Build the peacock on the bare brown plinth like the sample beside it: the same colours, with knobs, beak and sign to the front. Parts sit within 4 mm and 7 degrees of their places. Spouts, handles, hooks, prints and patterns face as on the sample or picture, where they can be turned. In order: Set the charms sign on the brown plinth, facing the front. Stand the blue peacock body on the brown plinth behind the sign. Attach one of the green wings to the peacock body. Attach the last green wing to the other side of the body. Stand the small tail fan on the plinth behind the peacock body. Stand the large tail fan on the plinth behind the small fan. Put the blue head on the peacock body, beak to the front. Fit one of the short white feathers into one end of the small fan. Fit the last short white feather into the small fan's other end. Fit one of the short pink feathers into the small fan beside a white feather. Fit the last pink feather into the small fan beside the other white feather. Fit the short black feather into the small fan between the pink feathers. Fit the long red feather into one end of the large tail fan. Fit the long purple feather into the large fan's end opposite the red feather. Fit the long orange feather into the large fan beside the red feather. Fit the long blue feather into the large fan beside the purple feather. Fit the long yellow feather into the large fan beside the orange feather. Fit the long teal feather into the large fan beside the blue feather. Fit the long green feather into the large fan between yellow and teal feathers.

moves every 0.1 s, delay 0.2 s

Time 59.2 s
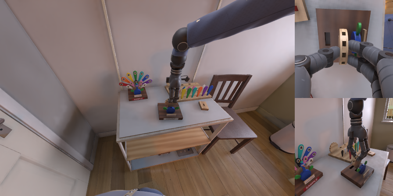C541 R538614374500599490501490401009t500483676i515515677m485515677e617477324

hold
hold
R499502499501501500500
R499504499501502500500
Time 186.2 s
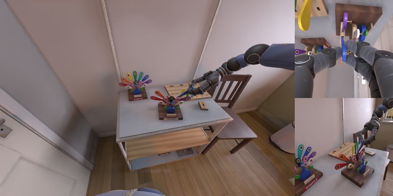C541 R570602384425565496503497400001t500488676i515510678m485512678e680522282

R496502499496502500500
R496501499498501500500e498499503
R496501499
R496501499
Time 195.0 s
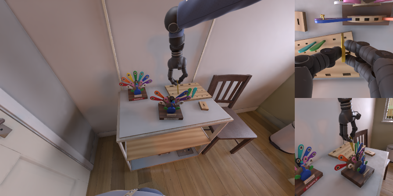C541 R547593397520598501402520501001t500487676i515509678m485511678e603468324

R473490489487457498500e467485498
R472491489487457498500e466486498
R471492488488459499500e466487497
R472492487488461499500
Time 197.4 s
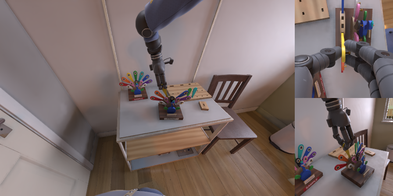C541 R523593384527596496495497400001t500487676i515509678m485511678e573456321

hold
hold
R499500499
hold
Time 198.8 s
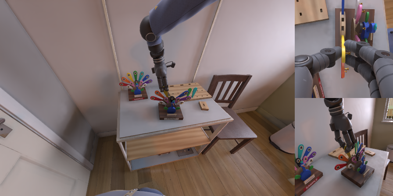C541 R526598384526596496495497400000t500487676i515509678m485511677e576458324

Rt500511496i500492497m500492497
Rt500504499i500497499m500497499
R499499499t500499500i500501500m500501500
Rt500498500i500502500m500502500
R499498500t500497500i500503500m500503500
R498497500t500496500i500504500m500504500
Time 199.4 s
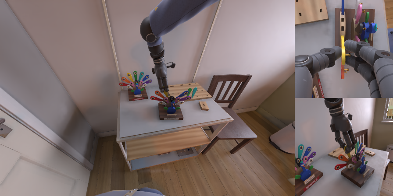C541 R526599384526596496495497400003t500485676i515510678m485512678e577459324

R496491499
R495484499t500500499i500503500m500503500
R494474501501503500500t500500499i500504500m500502500
R497469503502509500500t500499500m500502500e500489489
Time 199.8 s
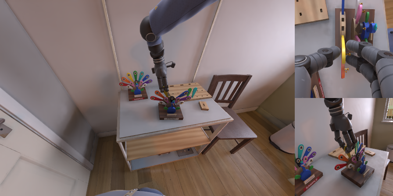C541 R525597384526596495495497400010t500481676i515514678m485515678e576458323

R512473508505519501500e514494491
R529482512508529502500i500502500e532503495
R541493515510537502500m500501500e544511499
R543500515511541503500e546516501
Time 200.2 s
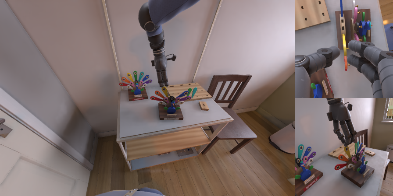C541 R528586387524597496476502403014t500481676i515518678m485518678e583455318

R540503513511543503500e545519502
R536503511510544502500e543520501
R534504511509544503500e540521501
R534506511509544503500e539522501
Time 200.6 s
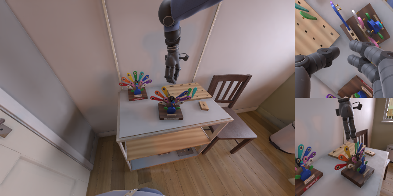C541 R543586392519598497431511428015t500481676i515519678m485518678e597459318

R534506510508544503500e539522499
R533507509507544503500e537523499
R533507510507544504500e536524498
R532507510506544504500e535524497
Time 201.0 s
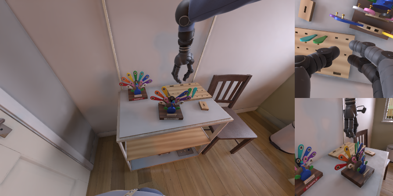C541 R559589398512599499401512493015t500481676i515519678m485518678e617470317

R533508510505545504500e534525497
R534510510505544504500e533526496
R534512510504542504500e532527496
R534513510503540504500e529526496
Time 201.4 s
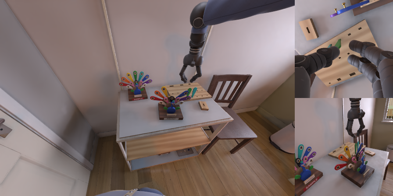C541 R573593403507600501417505555015t500481676i515519678m485518678e631479315

R531515510502536504500e525525497
R526517508502530503500e522524498
R519517506502523502500e517522500
R513516504501517502500e513518501
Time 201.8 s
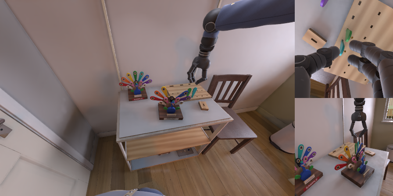C541 R585599407502600502453499588015t500481676i515519678m485518678e640487314

R506513502501511501500
R502509501501507501500
R499504500
hold
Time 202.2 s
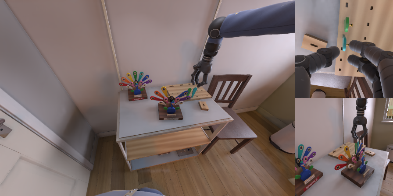C541 R591607409500600503479497598015t500481676i515519678m485518678e645494314

hold
R498505499
R498513499
R498519500
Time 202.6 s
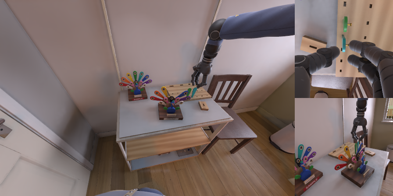C541 R592608409499600503481497598015t500481676i515519678m485518678e646495314

R499518500
R499514499
R499508499t500503500i500496500m500496500
R498503499t500504500i500495500m500495500
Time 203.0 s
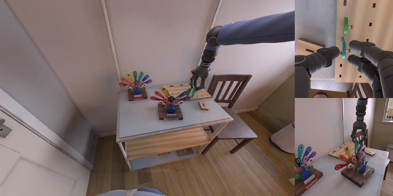C541 R591616409499600503481497598015t500481676i515519678m485518678e647499316

Ri500495500
R499500499t500504500i500495500m500495500
Rt500504501i500495500m500495500
Ri500495500m500495500
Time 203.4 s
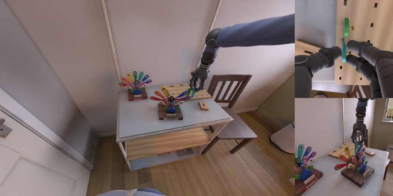C541 R591618409499600503481497598006t500485676i515513678m485513678e647501316

Rt500502499i500498499m500498499
R499497499t500508496i500494497m500495497
R499492499t500513493i500490495m500491495e496496501
R499486500499499500500t500515493i500489495m500489495
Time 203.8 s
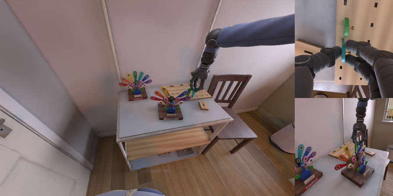C541 R591618409499600503481497598002t500486677i515511678m485511678e647501316

R498477499500496500500
R498470499500491500500
R499462499500480502500e497482491
R498458499500468503500e496478488
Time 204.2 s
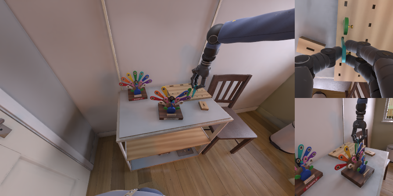C541 R591609409499600503475497597001t500487676i515511678m485511677e646496314

R497457497501460504500e497478486
R495459495502457504500e497480487
R493462493503456505500e497481486
R489466492504455505500e497482487
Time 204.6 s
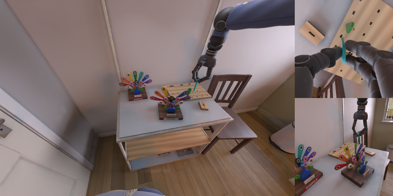C541 R590593409492600502430493571001t500487676i515511678m485511677e645486308

R485471489505455505500e498484487
R482475486505456506500e500486487
R479481483506456506500e508500490
R478486481508456506500e513507492
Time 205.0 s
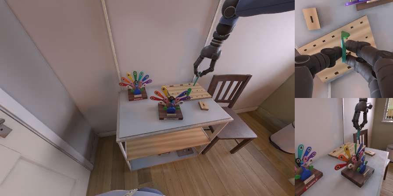C541 R585581404483598500403483514001t500487676i515511678m485511677e644478302

R476494481509456506500e512506492
R474497480509456507500e513509493
R472501479510457507500e516516496
R474504479511458507500
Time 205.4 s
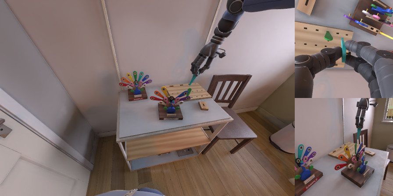C541 R575577397474597499416477451001t500487676i515511678m485511677e649480298

R474508480512459507500
R473511480512461507500
R475514483511466506500e508510498
R478517486510470506500e506509500
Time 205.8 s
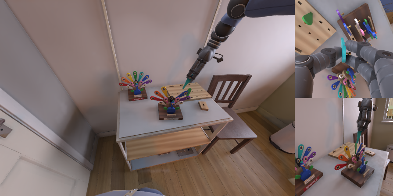C541 R564581388466594497460482410001t500487676i515511678m485511677e654484296

R482519491509477505500
R486518495507482504500
R491514497505488503500
R494509499503493502500
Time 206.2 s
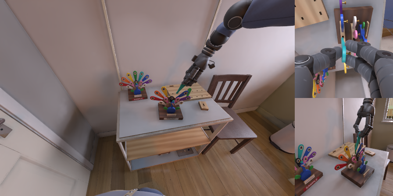C541 R557588384461592495495493400001t500487676i515511678m485511677e655487297

R497504499
hold
hold
hold
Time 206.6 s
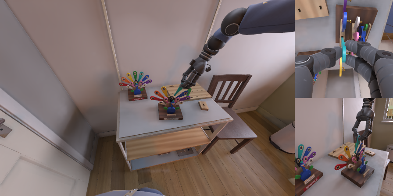C541 R555591384459591495502496400001t500487676i515511678m485511677e656489298

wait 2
R498502499
R498505499
R498505499499501500500
R498503500
R497502500
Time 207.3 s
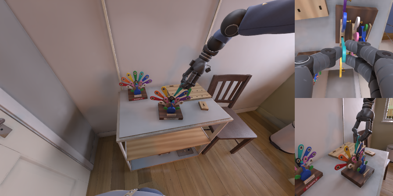C541 R555592384459591495502496400001t500487676i515511678m485511677e656490298

R497501499
R497502499
R497502499
hold
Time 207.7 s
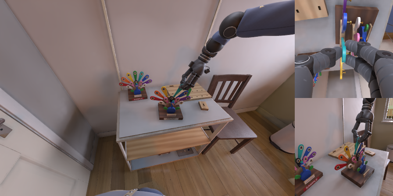C541 R555594384459591495501495400001t500487676i515511678m485511677e656491299

hold
hold
R498503499
R496506499
R495507499
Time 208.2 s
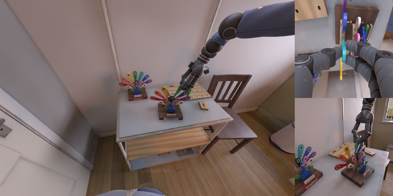C541 R554595384459591495501495400001t500487676i515510677m485511677e656491300

R495506499
R495506499
R496506499e500502502
R497504499
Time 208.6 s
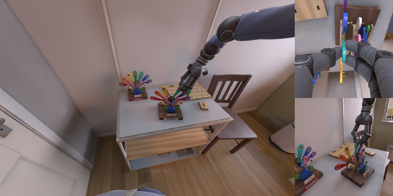C541 R553598384459591495501495400001t500487676i515510677m485511677e655493301

hold
hold
R498501499t500511495i500492497m500493498
R499500499t500504498i500497499m500497499
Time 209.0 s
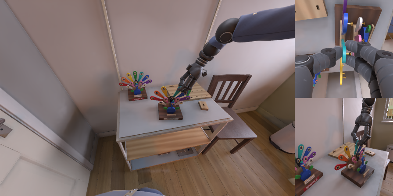C541 R553598384459591495501495400001t500488676i515511678m485511678e655492302

R499499499t500499500i500501500m500501500
Rt500498500i500502500m500502500
Rt500497500i500503500m500503500
R499497499t500496500i500503500m500503500
R500492499t500497500i500503500
R501485499500501500500i500503500m500503500
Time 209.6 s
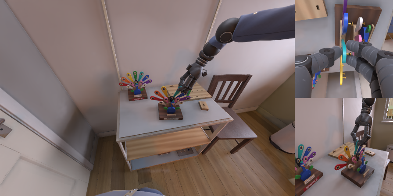C541 R553598384459591495501495400008t500484676i515514678m485514678e655492301

R503476500499504499500t500499500
R505471501497509498500t500499500i500502500m500502500
R508474504493518496500e497489495
R511482508490527495500t500498500i500502500m500502500e495492500
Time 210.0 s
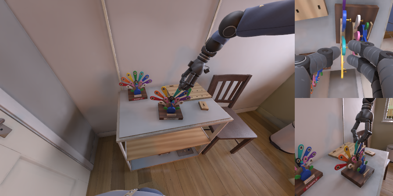C541 R554590384460591496495493400013t500482676i515517678m485517678e655489298

R514492512487535494500e494497506
R516500514486539493500e494502510
R516504514487542493500e493504512
R514505513488542492500e494505512
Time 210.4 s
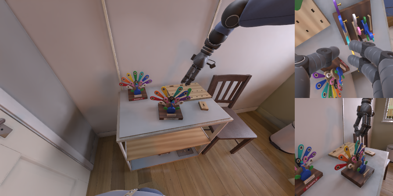C541 R560586389465594497456481412016t500480676i515519678m485518678e654487299

R513505512489543493500e493505512
R511506511489543493500e493505513
R512507511490543493500e493506514
R511508510491543493500e494507514
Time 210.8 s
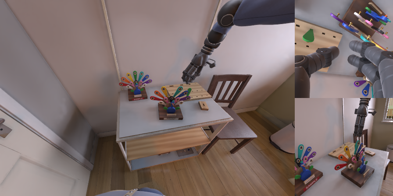C541 R567589395475597499409476466016t500480676i515519678m485519678e650488304

R511509511493544493500e495508513
R511509510493544494500e494508513
R511509510494544494500e494509513
R511510511495544494500e494509513
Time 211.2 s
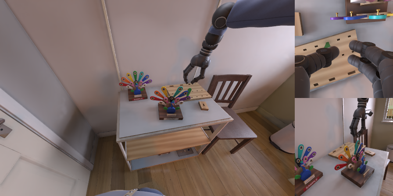C541 R572594400484599500405484528016t500480676i515519678m485519678e648491309

R510512510497543494500e494509513
R510513510498540494500e490499510
R508513508499536495500e489497509
R506513506499531496500e493503509
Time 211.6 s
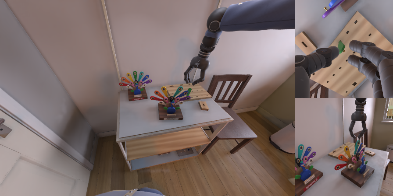C541 R577599404492600501438494578016t500480676i515519678m485519678e645493313

R504514504500525497500e498510509
R503513503500520498500e499510508
R500510501500515498500e500510507
R499506500501510499500e500508505
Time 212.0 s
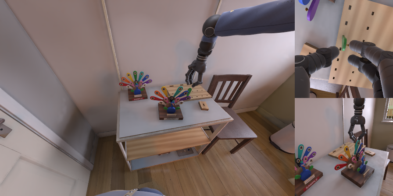C541 R580604407498600502469497595016t500480676i515519678m485519678e643493316

R498503499
R499500499
hold
hold
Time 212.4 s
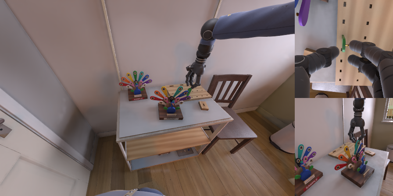C541 R580607407499600503481497598016t500480676i515519678m485519678e643496317

R499506499499500499500
R499513499
R499518499
R499518500
R499514500
